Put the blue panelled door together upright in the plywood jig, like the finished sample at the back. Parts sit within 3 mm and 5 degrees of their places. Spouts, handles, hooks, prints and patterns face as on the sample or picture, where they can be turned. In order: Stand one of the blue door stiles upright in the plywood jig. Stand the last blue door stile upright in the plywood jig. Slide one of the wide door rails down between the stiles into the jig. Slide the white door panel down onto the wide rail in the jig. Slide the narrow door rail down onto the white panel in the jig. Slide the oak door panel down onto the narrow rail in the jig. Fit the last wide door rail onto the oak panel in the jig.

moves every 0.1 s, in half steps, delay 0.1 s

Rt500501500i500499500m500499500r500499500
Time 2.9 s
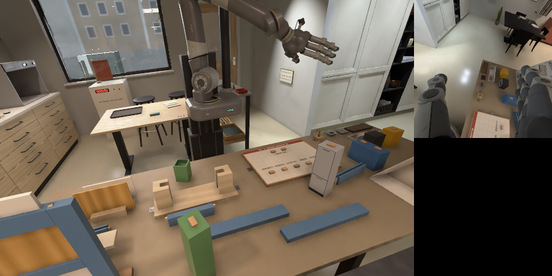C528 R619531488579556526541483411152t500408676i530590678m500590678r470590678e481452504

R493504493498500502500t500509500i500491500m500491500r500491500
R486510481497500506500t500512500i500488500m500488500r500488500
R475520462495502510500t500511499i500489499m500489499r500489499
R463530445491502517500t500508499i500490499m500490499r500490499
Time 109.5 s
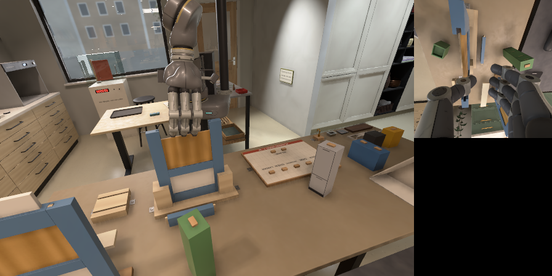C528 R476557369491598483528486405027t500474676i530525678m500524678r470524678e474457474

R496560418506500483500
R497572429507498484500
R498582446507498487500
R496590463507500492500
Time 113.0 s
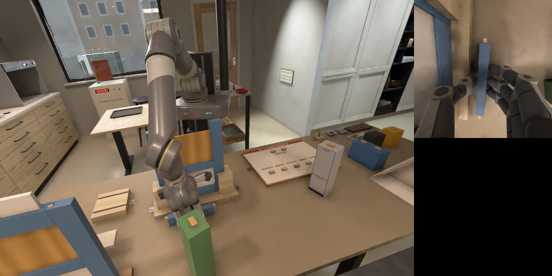C528 R474630361510598517527514405018t500478676i530519678m500519679r470519679e464498424

Rt500499500i500495500m500499500r500499500
Rt500505498i500498499m500496498r500497498
Rt500516493i500494497m500492496r500492496
Rt500526489i500490496m500487495r500487495
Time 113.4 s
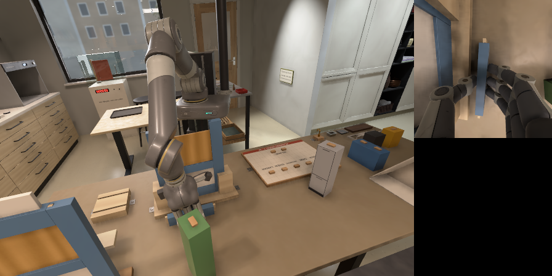C528 R474630361510598517527514405015t500478676i530517678m500517678r470517678e464498424

Rt500527488i500487495m500486495r500486495
hold
Rt500524489m500485494
Ri500486494r500485494
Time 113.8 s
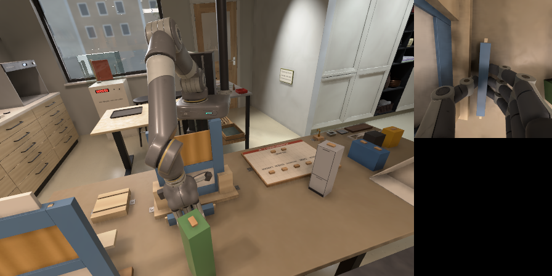C528 R474630361510598517527514405013t500481675i530518678m500517678r470517678e464498424

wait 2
R498484501
R500470500496500500500
R502470495485500502500
R503474489475500505500
R506470474469500506500
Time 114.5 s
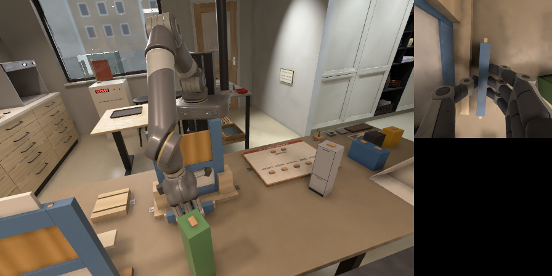C528 R474625360509599510526507404013t500481675i530518678m500517678r470517678e464490429

R509462463464500506500
R510448456463502504500
R511432453465502503500
R511414462471500505500
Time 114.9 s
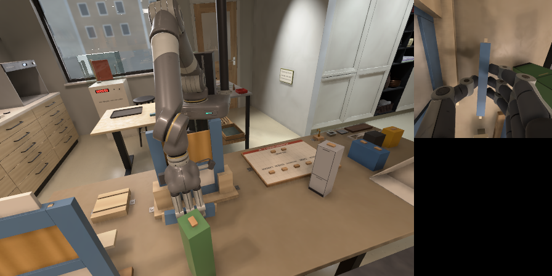C528 R475615351505598483526482405013t500481675i530518678m500517678r470517678e468480438

R510402476479500503500
R508394493485500502500
R505394509493502499500
R502396524
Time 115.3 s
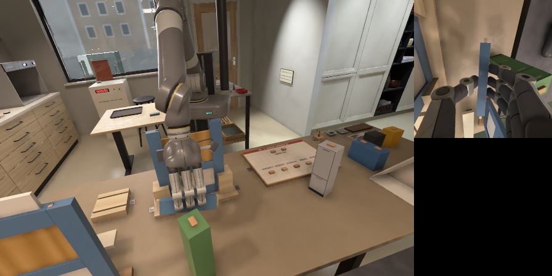C528 R477593346503595468526469409013t500481675i530518678m500517678r470517678e470469451

R501400534504500500500
R498402542509498500500
R499404548513498499500
R499408556518500499500
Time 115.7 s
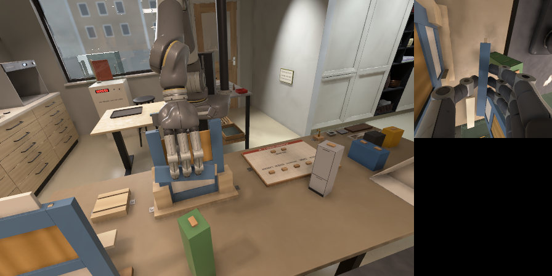C528 R477570355503596471526471408013t500481675i530518678m500517678r470517678e471461465

R497412561520500498500
R496418566523500496500
R495422569526498497500
R495434569530498497500
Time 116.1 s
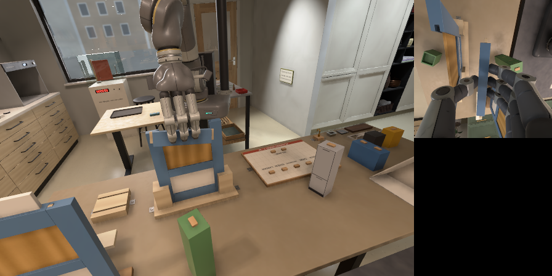C528 R477551369505599485526484405013t500481675i530518678m500517678r470517678e472457476

R495446565534500495500
R496470550534500495500
R495492532529498495500
R496508518523498496500
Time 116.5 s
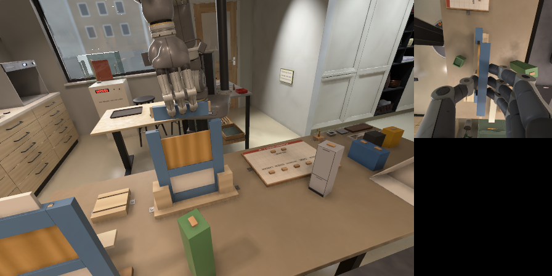C528 R476541382508599507526505404013t500481675i530518678m500517678r470517678e471457474

R498514508517500497500
R499510503511500499500
hold
hold
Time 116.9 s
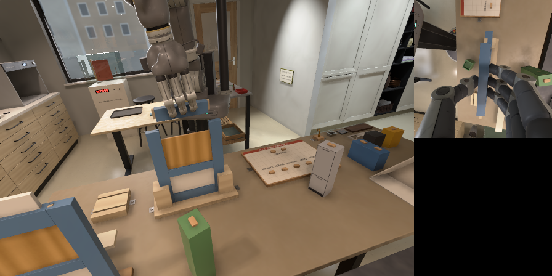C528 R476543384510598517527514405013t500481675i530518678m500517678r470517678e470459470

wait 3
R500500500
hold
hold
R500502500497500502500
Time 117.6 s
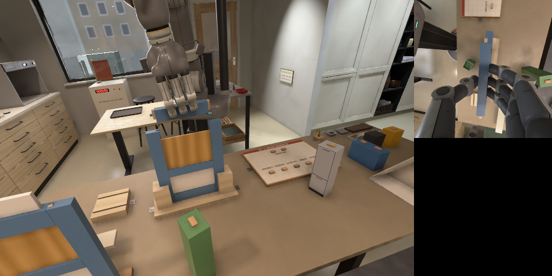C528 R476543384510598517527514405013t500481675i530518678m500517678r470517678e470459470

R500506500492500507500
R499510503487500509500
R499512503483500510500
R501510502484500509500
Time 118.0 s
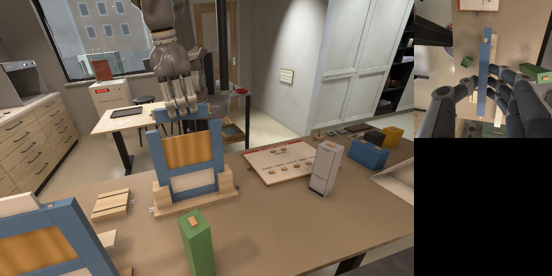C528 R475546384504600508526507404013t500481675i530518678m500517678r470517678e472457475

R501508502489500509500
R500512500
R500516500
R500516500
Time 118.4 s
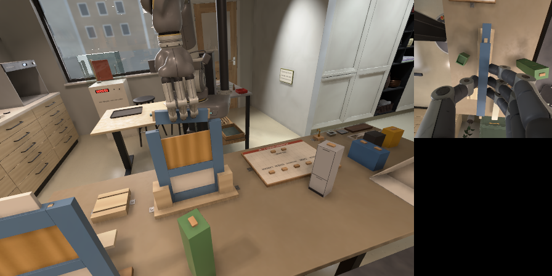C528 R476548384500600503526503404013t500481675i530518678m500517678r470517678e473456478

R503512501
R506506503t500523490m500484493
R509502504
R505502502500500496500
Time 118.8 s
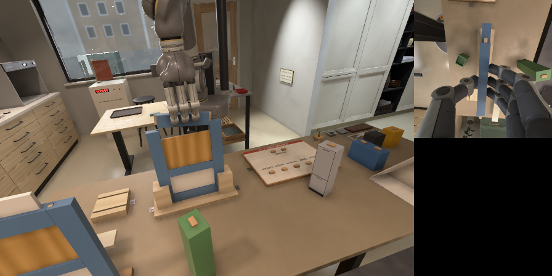C528 R477550385500600503526503404013t500481675i530517678m500517678r470517678e473456478

R500502500500500491500
R495504498503500489500
R495506498503500489500
R495508498503500489500
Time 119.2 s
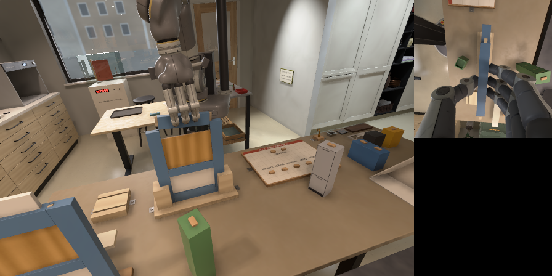C528 R476551384507600505526503404013t500481675i530517678m500517678r470517678e472456476

R496510500503500489500
R496518500
R497530499
R497536499
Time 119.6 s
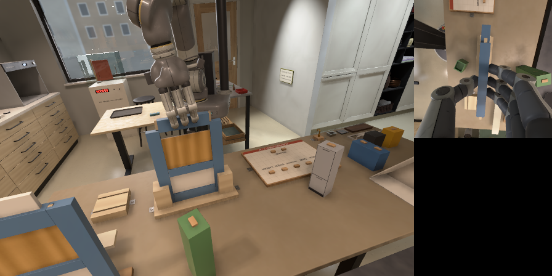C528 R476553384512599505527502404013t500481675i530517677m500517678r470516678e471457475

R497538499
R497530499
hold
hold
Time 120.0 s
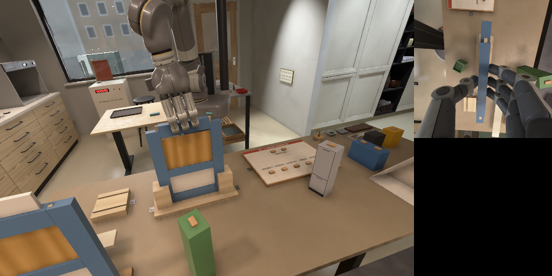C528 R476557384512599506526502404013t500481675i530517677m500517678r470516678e470457474

hold
R499508503t500512496i500493498m500492498r500493498
R501502502t500499500i500499500m500499500r500499500
R501502502t500499500i500501500m500501500r500501500
R501500502t500498500i500503500m500503500r500503500
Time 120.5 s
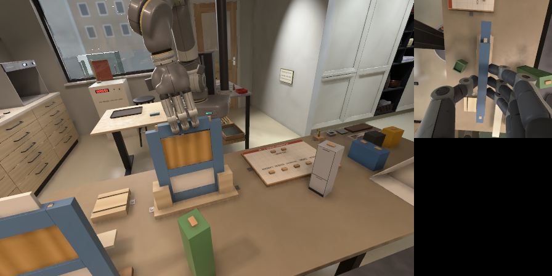C528 R476556384512599506526502404016t500478676i530518678m500517678r470517678e470457474

R500488500t500497500i500504500m500504500r500504500
R500472500i500504500m500504500r500504500
R498464505494502501500m500504500r500504500
R499466510488502502500t500498500i500502500
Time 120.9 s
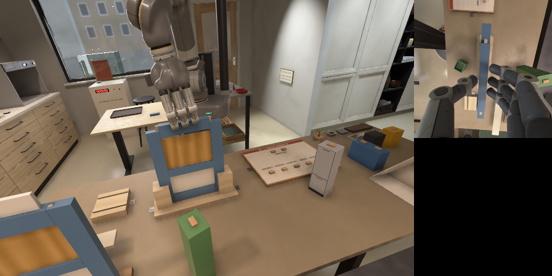C528 R476552384512599504526501403023t500476676i530522678m500522678r470522678e471456477

R496478518480502502500r500502500
R496494521472502504500i500501500
R495502523470502503500t500499500r500501500
R495502523471502502500
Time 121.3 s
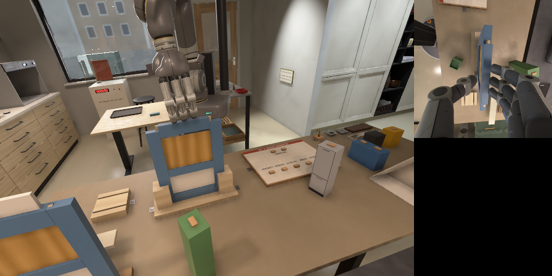C528 R475549388509598485525483405026t500475676i530523678m500524678r470524678e474453493

R495504519477502504500
R496508514483502503500
R499516507491502500500
R500522504
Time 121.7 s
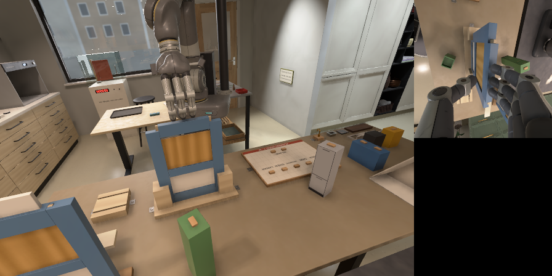C528 R474551391508596472524471407026t500474676i530523678m500524678r470524678e476452503

R501526502
R502534503
R499538503
R499538503i500500501
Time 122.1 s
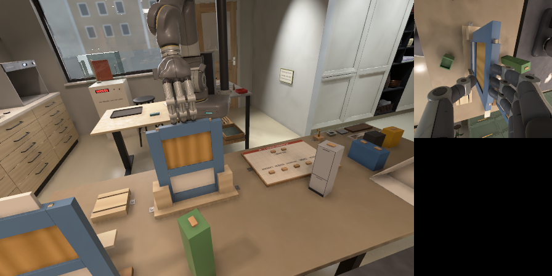C528 R474555392508595470523469408027t500474676i530524678m500524678r470525678e476452503

R501538502
R500538504i500500501
R499538503i500500501
R501538502r500498500
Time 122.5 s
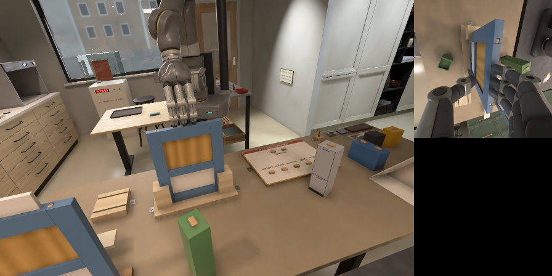C528 R474556392508594468523467409028t500474676i530525678m500526678r470526678e476452504

Rr500497501
Rm500497501
R500534500i500498501r500496501
R501524497
R502510495i500498501m500496500
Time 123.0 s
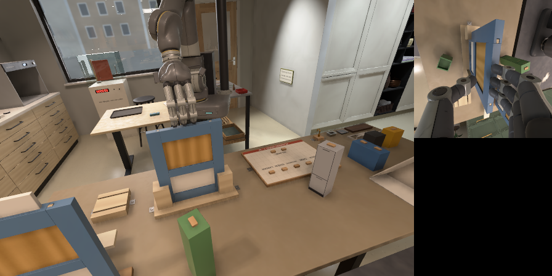C528 R474556392508594467523466409028t500474676i530525678m500526678r470526678e476452504

R502492495i500498501r500496500
R499472498t500496500i500503501m500502500r500501500
R496450514t500488500i500512500m500512500r500512500
R494436531
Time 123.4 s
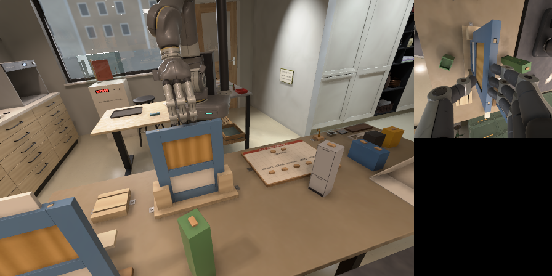C528 R474552392508595471523470407028t500472676i530525679m500524678r470524678e477452506

R490432540i500509499m500509500r500510500
R489434538m500504500
R491448530
R494466522
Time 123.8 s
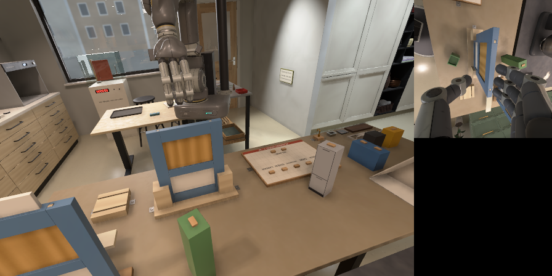C528 R472537400508595471523470407049t500463676i530535678m500535678r470535679e479452517

R497484511
R499494503
hold
hold
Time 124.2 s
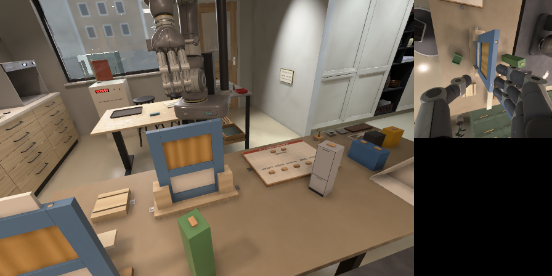C528 R471534402508596472523471407050t500462676i530536678m500535678r470536679e479453518

hold
hold
hold
hold
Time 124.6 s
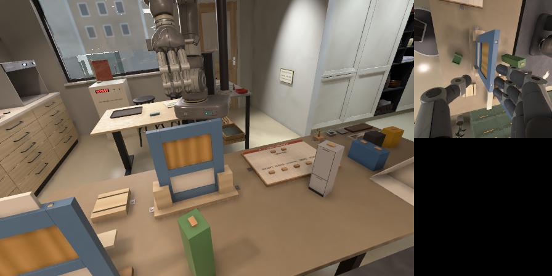C528 R471534402508596472523471407050t500462676i530536678m500535678r470536679e479453518

hold
hold
hold
hold
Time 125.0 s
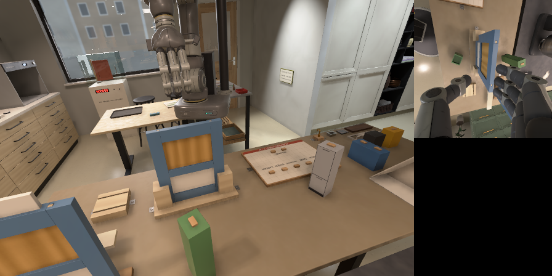C528 R471534402508596472523471407050t500462676i530536678m500535678r470536679e479453518

done
